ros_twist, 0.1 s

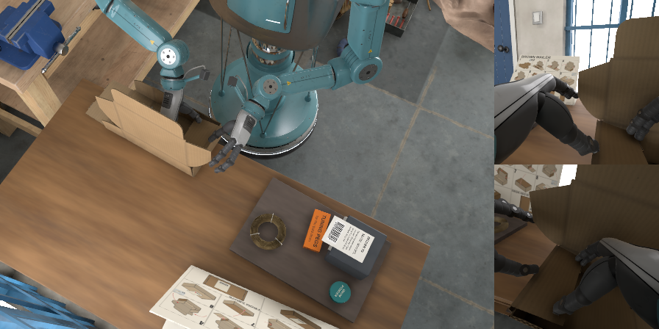R 500 -32 85, 3 44 -90, 99 -11 -2, 88, tips 15 -5 125, 21 98 125, 4 98 125. L 525 68 116, 67 -49 -56, -74 -54 -40, 92, tips 13 7 123, 21 -93 127, 4 -106 125. Base. Camera 952 346 1252, -35 -15 -92, -46 89 3

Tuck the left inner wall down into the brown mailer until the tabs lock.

right_twist: {linear: {x: 0.000, y: 0.000, z: 0.000}, angular: {x: 0.00, y: 0.00, z: 0.00}}
right_gripper: {position: 0.088}
right_thumb: {thumb_x: 0.000, thumb_y: 0.000, thumb_z: 0.000}
right_index: {index_x: 0.000, index_y: 0.000, index_z: 0.000}
right_middle: {middle_x: 0.000, middle_y: 0.000, middle_z: 0.000}
left_twist: {linear: {x: -0.017, y: 0.079, z: -0.029}, angular: {x: 0.10, y: 0.36, z: -0.36}}
left_gripper: {position: 0.096}
left_thumb: {thumb_x: 0.007, thumb_y: 0.016, thumb_z: 0.000}
left_index: {index_x: 0.001, index_y: -0.077, index_z: -0.019}
left_middle: {middle_x: 0.000, middle_y: 0.000, middle_z: 0.000}
cmd_vel: {linear: {x: 0.000, y: 0.000}, angular: {z: 0.00}}
